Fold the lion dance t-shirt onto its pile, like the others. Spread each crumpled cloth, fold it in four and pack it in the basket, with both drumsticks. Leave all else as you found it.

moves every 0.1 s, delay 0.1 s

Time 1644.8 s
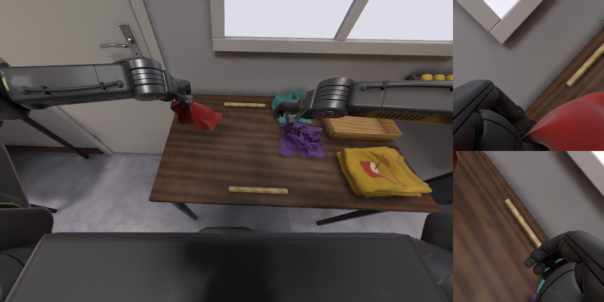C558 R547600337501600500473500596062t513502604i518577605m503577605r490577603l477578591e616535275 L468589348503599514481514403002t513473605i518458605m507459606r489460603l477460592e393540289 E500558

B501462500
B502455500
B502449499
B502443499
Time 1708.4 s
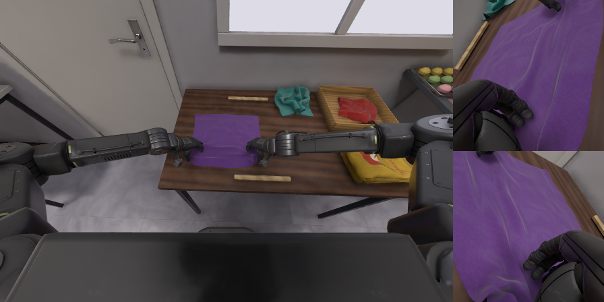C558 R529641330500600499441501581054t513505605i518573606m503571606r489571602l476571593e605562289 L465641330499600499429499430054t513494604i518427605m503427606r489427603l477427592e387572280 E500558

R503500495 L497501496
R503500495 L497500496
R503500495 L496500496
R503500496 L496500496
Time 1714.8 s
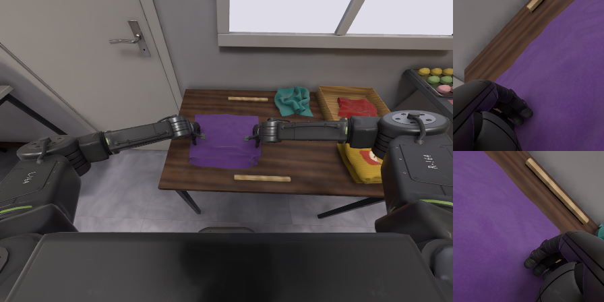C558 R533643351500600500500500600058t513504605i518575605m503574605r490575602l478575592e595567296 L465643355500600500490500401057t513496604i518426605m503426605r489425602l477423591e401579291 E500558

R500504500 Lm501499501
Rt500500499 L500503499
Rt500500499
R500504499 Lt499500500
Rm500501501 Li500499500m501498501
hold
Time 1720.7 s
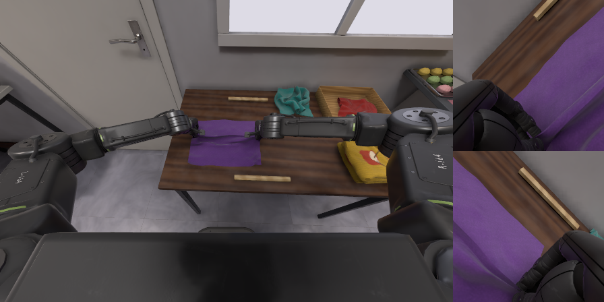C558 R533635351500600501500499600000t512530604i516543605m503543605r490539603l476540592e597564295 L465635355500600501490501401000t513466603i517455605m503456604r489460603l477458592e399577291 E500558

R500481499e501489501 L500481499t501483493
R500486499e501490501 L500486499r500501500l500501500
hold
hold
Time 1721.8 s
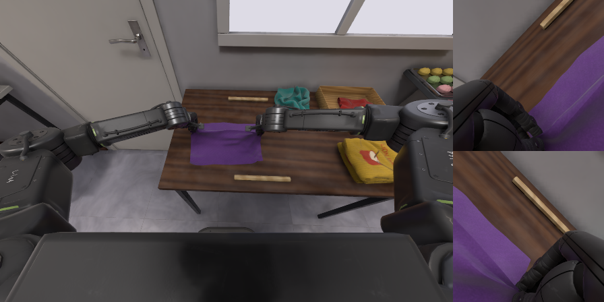C558 R533628351500600501500499600000t512530604i516543605m503543605r490539603l476540592e598559295 L465628355500600501490501401000t514466604i518455606m503456604r489460603l477459592e398574291 E500558

R500478499 L500481500500504500500
R501474499499501500500 L500477500500504500500e496485502
R501470499 L500473500499503500500e497484503
R501467500499501501500 L500471499499503500500
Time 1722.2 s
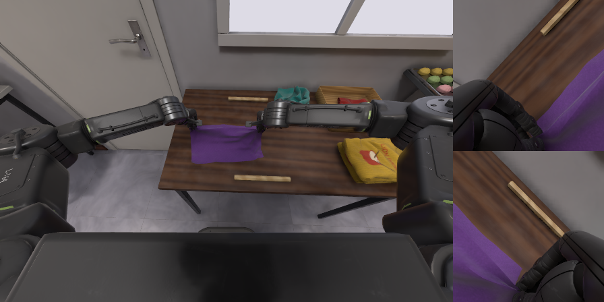C558 R533622351500600501502499600000t512530604i516543605m503543605r490539603l476540592e599557295 L465623355500600501486501401000t514466604i518455606m503456604r489460603l477459592e397572291 E500558

R500465500 L500468499
R500462501500500500500 L500466499
R500459504502497500500e502480498 L499463498501500500500e500491502
R499456508504494500500e503479498 L499461497502497500500e497483502
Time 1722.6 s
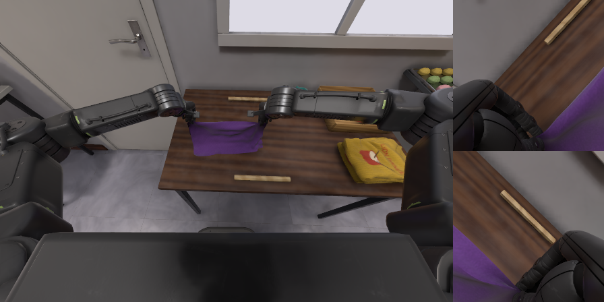C558 R533612351500600500502500600000t512530604i516543605m503543605r490539603l476540592e600552294 L465614355500600500484500401000t514466604i518455606m503456604r489460603l477459592e396567292 E500558

R498457514506490500500e503480497 L498458493504494500500e495476501
R496461518508488500500 L498458490506490500500e495465502
R494468522508486500500 L497462489508488500500e496467501
R492475524509485501500 L496470489508486500500e499468502
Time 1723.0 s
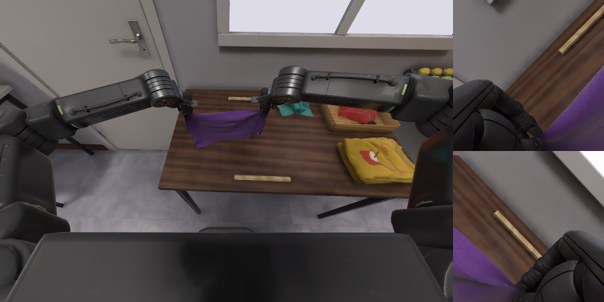C558 R533601355499600505494495600000t512530604i516543605m503543605r490539603l476540592e601546293 L465603354500600503489503401000t514466604i518455606m503456604r489460603l477459592e395561292 E500558

R488481527508484501500 L495477491507486501500e499473502
R484486529508484501500 L494483492507486501500e501476502
R480488531508483502500 L492486493506485501500e505470503
R477490533508483502500 L491488493506485501500e507462503
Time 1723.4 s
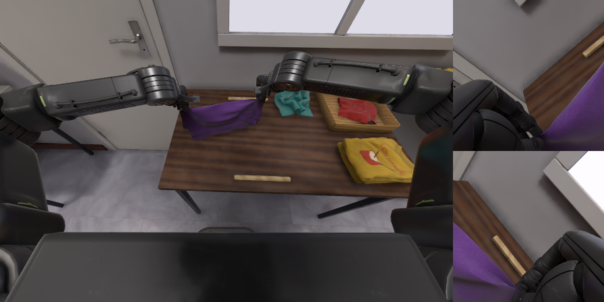C558 R529594364497599514476486596000t512530604i516543605m503543605r490539603l476540592e600545294 L463595351498599512505512401000t514466603i518455606m503456604r489460603l477459592e394552292 E500558

R475492533507483503500 L490490493506485501500e509454502
R474493534507483503500 L489491494505485502500e512451502
R474496533506483503500 L489493495505485502500e516451502
R474497533506484503500 L488494496505485503500e521453503
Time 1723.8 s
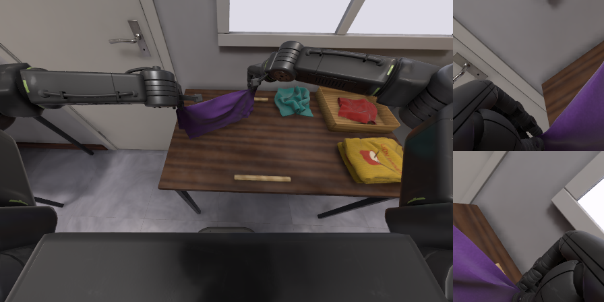C558 R521591375492598519460479589000t513530604i516543605m503542605r490539603l476540592e594545298 L460592349495598518520518404000t514466603i518455606m503456604r489460603l477459592e396539292 E500558

R474499532506485503500 L489496497505485503500e523456503
R474500532506485503500 L489497498505486503500e527460504
R473501530505486504500 L490498499504487504500e530464505
R474501530505487504500 L491499500504487504500i499512495e531467505
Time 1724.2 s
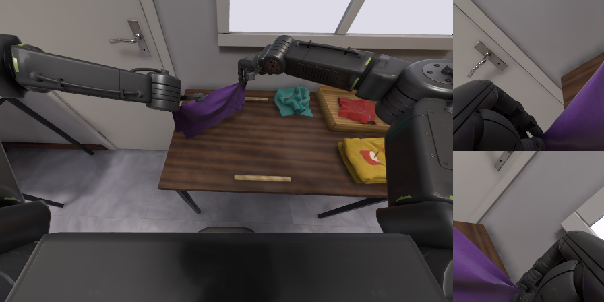C558 R513591385486597522446474580000t513530604i516543605m503542605r490539603l476540592e586546303 L457591349490597522534524409000t514466603i518455606m503456604r489460603l477459592e402526293 E500558

R474501528504488503500 L492501501503488505500e532472506
R476502527504488503500 L493502502503488505500e533476507
R477503525503489503500 L494502503503489505500e532481507
R478504522503490503500 L494502503503490505500e530485507
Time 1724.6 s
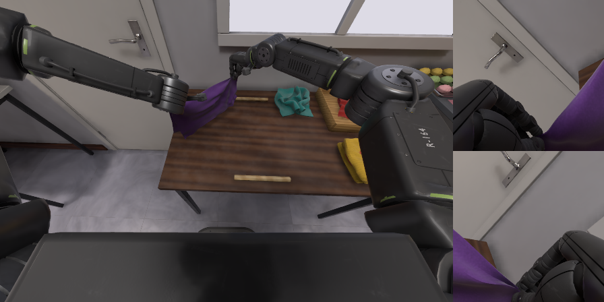C558 R505591394480595523437469571000t513530604i516543605m503542605r490539603l476540592e575551308 L454592349483596523544528415000t514466603i518455606m503456604r489460603l477459592e411517294 E500558

R480504519502492503500 L495502503502491504500e527489506
R482504516502493502500 L496502503501493504500e523492506
R487504510501495501500 L497501502501495503500e517495504
hold
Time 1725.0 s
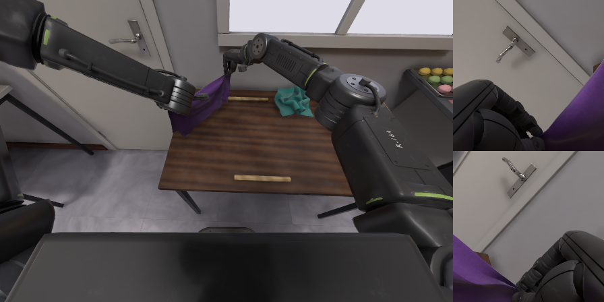C558 R499592401475594523432466565000t513530604i516543605m503542605r490539603l476540592e563557310 L452593351476594523550532420000t514466603i518455606m503456604r489460603l477459592e419512296 E500558

hold
hold
hold
hold
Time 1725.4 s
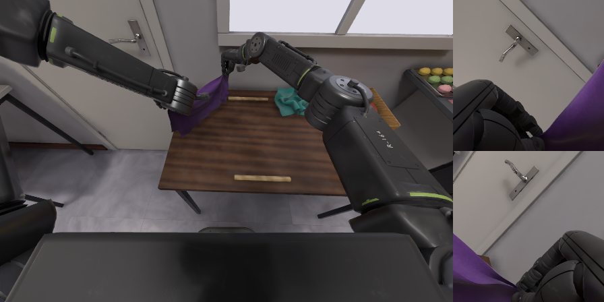C558 R498593402475594523431466563000t513530604i516543605m503542605r490539603l476540592e558558311 L452592351475594523551533421000t514466603i518455606m503456604r489460603l477459592e422511296 E500558

hold
hold
hold
R501498497
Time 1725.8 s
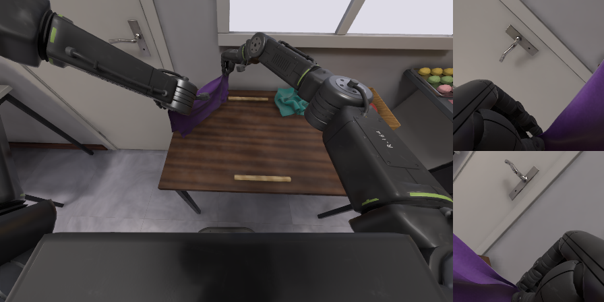C558 R498593402475594523431466563000t513530604i516543605m503542605r490539603l476540592e558558311 L452593351475594523551533421000t514466603i518455606m503456604r489460603l477459592e422511296 E500558

hold
hold
hold
hold
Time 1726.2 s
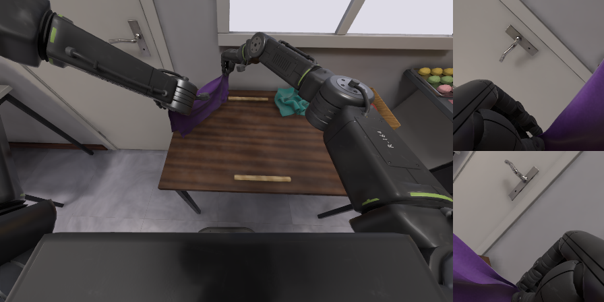C558 R498592402475594523431466563000t513530604i516543605m503542605r490539603l476540592e558558311 L452593351475594523551533421000t514466603i518455606m503456604r489460603l477459592e422511296 E500558

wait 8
R500505497501500501500 L500505498
R500511497502500502500 L501511498501499501500e510504507
R501517497 L501517498502499502500e519504509
R501520497502500503500 L502521497e527502510
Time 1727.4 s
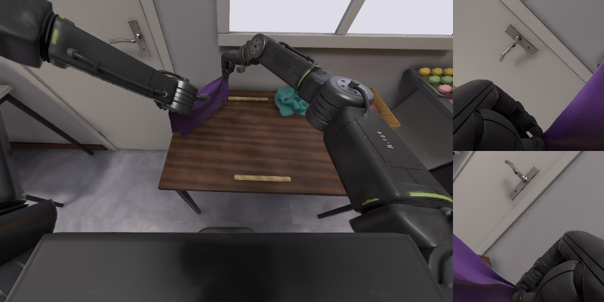C558 R498594401474594524431465563000t513530604i516543605m503542605r490539603l476540592e559559311 L452594351475594523551533421000t514466603i518455606m503456604r489460603l477459592e422512297 E500558

R504523494 L506523494502500502500e530502510
R508523490 L509523491e528505511
R514520486500500500500 L514519486500500500500
R519515482499500499500 L518515483499500499500
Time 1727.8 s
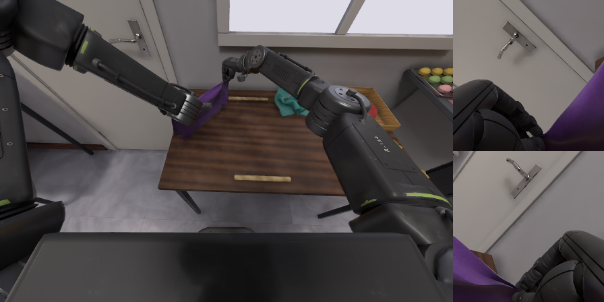C558 R499600401472593525432462563000t513530604i516543605m503542605r490539603l476540592e561563310 L453600350473593525551536422000t514466603i518454606m503456604r489460603l477459592e430512299 E500558

R522510479498499497500 L522510479497500498500
R524508476497499496500 L524508478496500496500
R524506476496499496500 L524506478496500496500e514502503
R523507477495500495500 L523507479496500495500e517499502
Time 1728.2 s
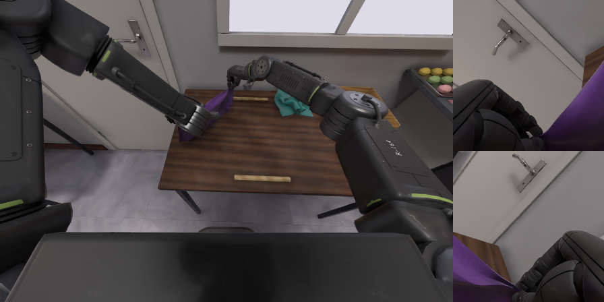C558 R504605395474594524431465563000t513530604i516543605m503542605r490539603l476540592e570564308 L459605345474594523551534421000t514466603i518454606m503456604r489460603l477459592e435514302 E500558

R521507479495500495500 L521507480496500495500e517498501
R519507481495500495500 L519507481496500495500
R517506483496500496500 L516506484496500496500
R514505486496500496500 L513505487496500496500
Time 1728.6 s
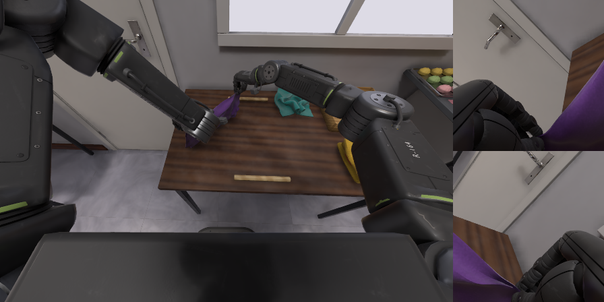C558 R511607389479596520429471564000t513530604i516543605m503542605r490539603l476540592e579562305 L465607338479596519553528420000t514466603i518454606m503456604r489460603l477459592e440514302 E500558

R509503490 L509503491
L505502494
hold
hold
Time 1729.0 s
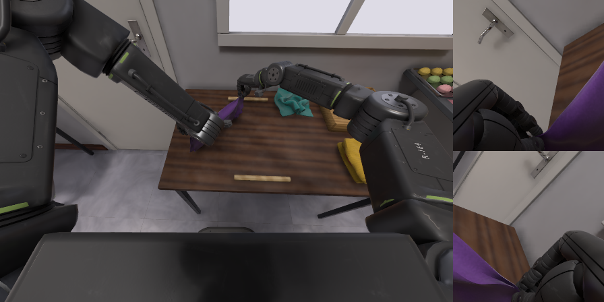C558 R515609386482597516428475565000t513530604i516543605m503542605r490539603l476540592e582562304 L469608335482597516554523419000t514466603i518454606m503456604r489460603l477459592e441514303 E500558

hold
hold
hold
R499499499
R498499499
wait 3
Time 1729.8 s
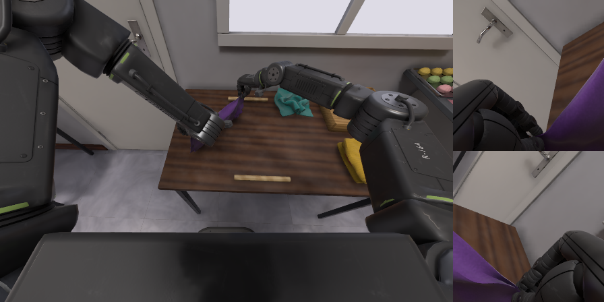C558 R515609386482597516428476565000t513530604i516543605m503542605r490539603l476540592e582561304 L469609335482597516554523419000t514466603i518454606m503456604r489460603l477459592e441515303 E500558

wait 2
R502501497
R504503495500500499500 L500500499500501499500
R506506493499500498500 L500500498499502499500
R508508491 L500499498499503499500
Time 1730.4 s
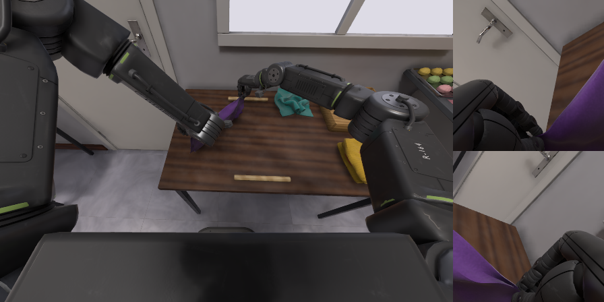C558 R515609385482597516428476565000t513530604i516543605m503542605r490539603l476540592e583562304 L469609335482597516553523419000t514466603i518454606m503456604r489460603l477459592e441515303 E500558

R510509490498500498500 L500499498498503499500
R511510488498500497500e509498495 L501499498498502498500
R511509487497500497500 L501500498498501498500
R512509486 L502500498498500497500
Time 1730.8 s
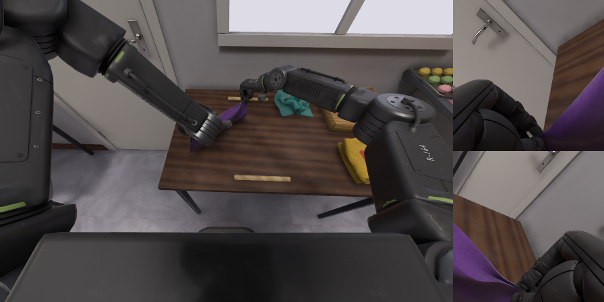C558 R518613382485598514428479566000t513530604i516543605m503542605r490539603l476540592e585562303 L470609335484598514551521417000t514466603i518454606m503456604r489460603l477459592e439514302 E500558

R512508486498500498500 L502500499498500497500
R511507487498500498500 L502500499498500497500
R510505488498500498500 L501500499498500498500
R508504490498499498500 L501500499498500498500
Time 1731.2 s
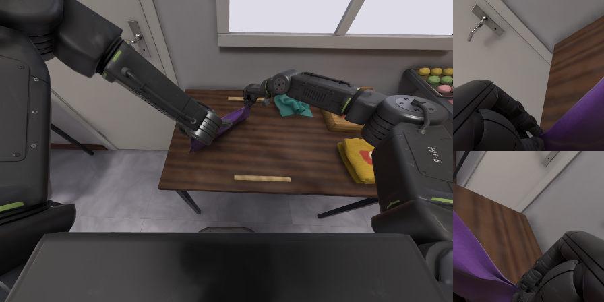C558 R522615379487598512427482566000t513530604i516543605m503542605r490539603l476540592e589561301 L470609335487598512552517416000t514466603i518454606m503456604r489460603l477459592e438514302 E500558

hold
R503501495
hold
hold
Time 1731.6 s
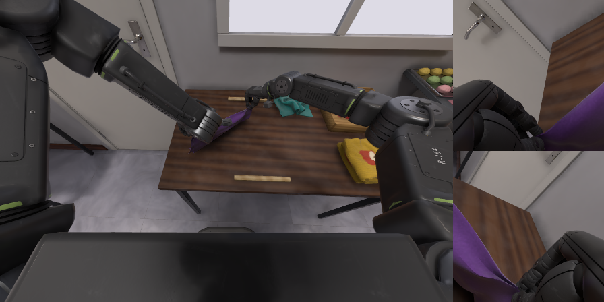C558 R524616377488599511427484566000t513530604i516543605m503542605r490539603l476540592e591561300 L471609335488599511552515416000t514466603i518454606m503456604r489460603l477459592e437515302 E500558

hold
R499499499500503500500 L497500501
R499499499500505500500 L495500503501501500500
R499499499500507501500 L493501506501501501500
R499499498500508501500 L491502508501502501500
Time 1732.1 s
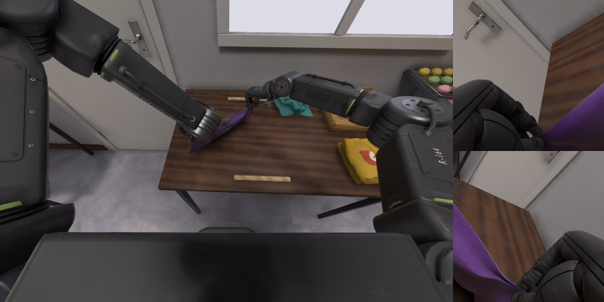C558 R524616377488599511428484567000t513530604i516543605m503542605r490539603l476540592e591561299 L470609335488599511552515416000t514466603i518454606m503456604r489460603l477459592e437515302 E500558

R500499498500509502500 L491504509
R500499498500509502500 L490505510
R500500498499508501500e499494502 L490508511
R500500498499507501500 L490510511e498508503
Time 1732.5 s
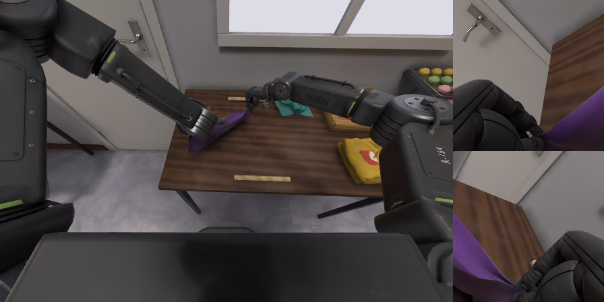C558 R524616377487599512434483573000t513530604i516543605m503542605r490539603l476540592e592560299 L468611338488599512550516415000t513465603i518454606m503456604r489460603l477459592e435516303 E500558

L492512510
R500500497500504500500 L494512508
R502503495 L497513504
R504506494 L500512500499500499500
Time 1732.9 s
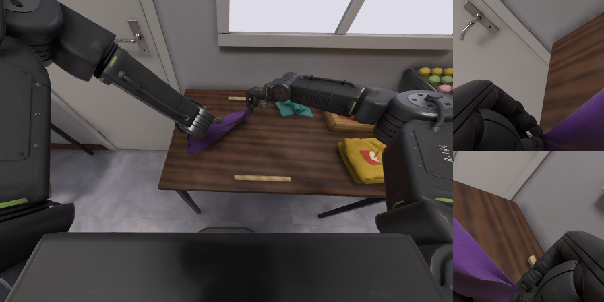C558 R524616376487599512439483577000t513530604i516543605m503542605r490539603l476540592e592558299 L466614341488599512550516415000t513465603i518454606m503456604r489460603l477459592e434518303 E500558

R505507493499500498500 L503510497
R506507492498500498500 L504509496498500498500e496511504
R504505494498500498500 L504506496e495511504
Le494507502
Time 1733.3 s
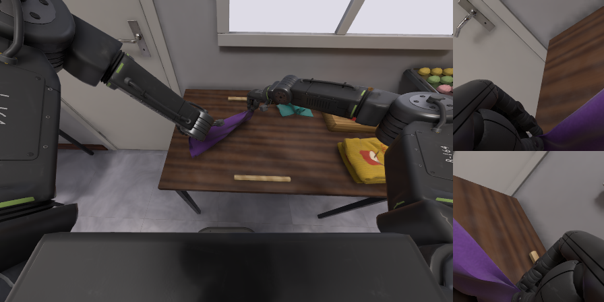C558 R526618375489599511440484578000t513530604i516543605m503542605r490539603l476540592e593558299 L466617341488599511550515415000t513465603i518454606m503456604r489460603l477459592e435520305 E500558

R500500498499500499500
R500500498
hold
hold
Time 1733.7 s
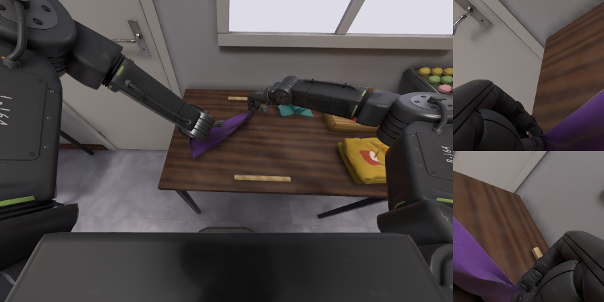C558 R526619374490599510440486579000t513530604i516543605m503542605r490539603l476540592e593558298 L467618341489599510551514415000t513465603i518454606m503456604r489460603l477459592e433522305 E500558

L499499499
hold
L498499499
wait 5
R498495500501499500500 L499497499
R498492501501498501500 L499494500
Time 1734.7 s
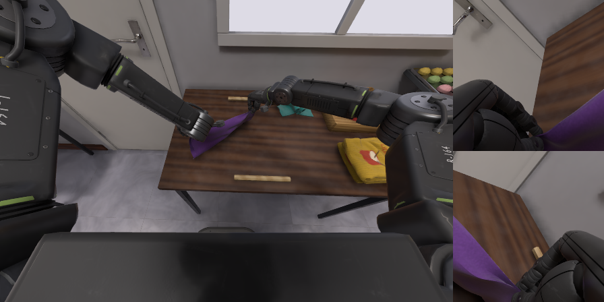C558 R526619374490599510440486579000t513530604i516543605m503542605r490539603l476540592e593558298 L466618341489599510551514415000t513465603i518454606m503456604r489460603l477459592e433522305 E500558

R496487502 L499491500501500501500
R495485503501498502500 L498489500
R494482504502498502500 L498488500
R494481505502498502500 L497487501501500502500
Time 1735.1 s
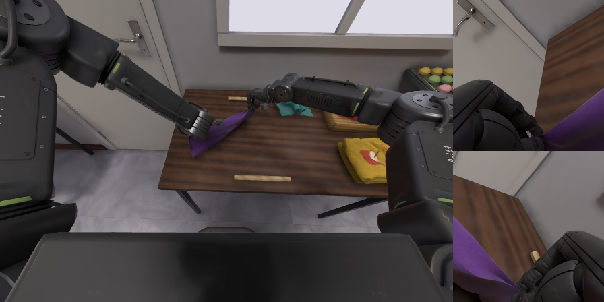C558 R526617375489599510438485577000t513530604i516543605m503542605r490539603l476540592e593557299 L466616341489599510551514415000t513465603i518454606m503456604r489460603l477459592e433521305 E500558

R493481506502498502500 L496486502502500502500
R492482507502499502500 L496486502502500502500
R491483507 L496487501502500502500
R491484507502500502500 L495488501502500502500
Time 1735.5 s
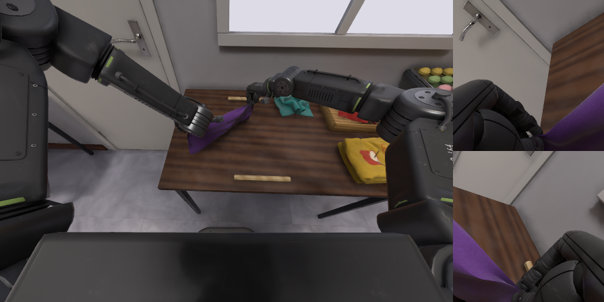C558 R524611377487598512437482576000t513530604i516543605m503542605r490539603l476540592e592556299 L465612342487598512550517415000t513465603i518454606m503456604r489460603l477459592e432518303 E500558

R492486507 L495489501e501491496
R493489506502500501500 L496491501501500502500e501493497
R494492504 L497494500501500501500
hold
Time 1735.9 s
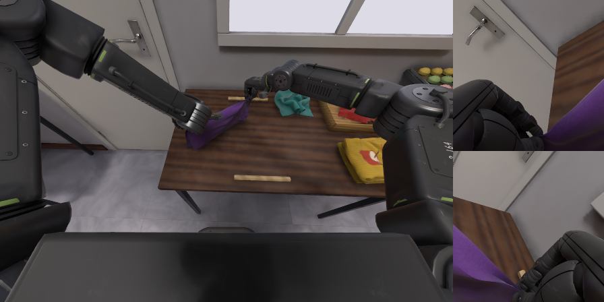C558 R522607379485598513437480575000t513530604i516543605m503542605r490539603l476540592e590555300 L464609342486598513550519415000t513465603i518454606m503456604r489460603l477459592e431516302 E500558

hold
hold
L500499499
hold
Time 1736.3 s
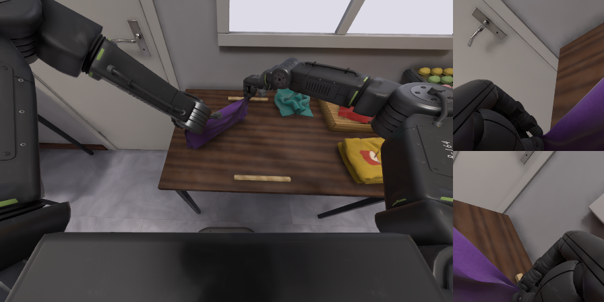C558 R520606380485598514437479575000t513530604i516543605m503542605r490539603l476540592e590555301 L463608343485598514550519415000t513465603i518454606m503456604r489460603l477459592e431515302 E500558

hold
hold
hold
L500500499
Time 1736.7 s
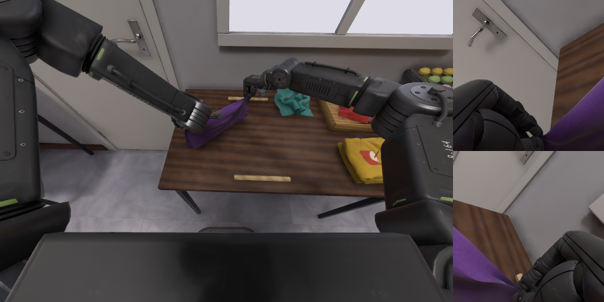C558 R520606380485598514437479575000t513530604i516543605m503542605r490539603l476540592e590555301 L464608343485598514550520416000t513465603i518455606m503456604r489460603l477459592e431515302 E500558

hold
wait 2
R498501502500502501500 L498500502
R496503505499503501500 L495502505
R495507506 L494505507
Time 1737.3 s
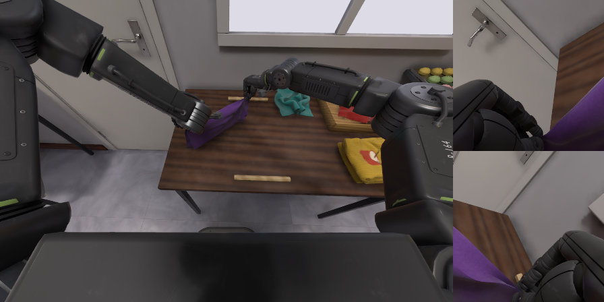C558 R520606380485598514438479575000t513530604i516543605m503542605r490539603l476540592e590555301 L464608343485598514550520416000t513465603i518455606m503456604r489460603l477459592e432515302 E500558

R496511505499502500500 L495508507
R499515502499502499500 L496513506
R503518498499501498500 L498516504499500499500
R508517492498501498500 L502519500
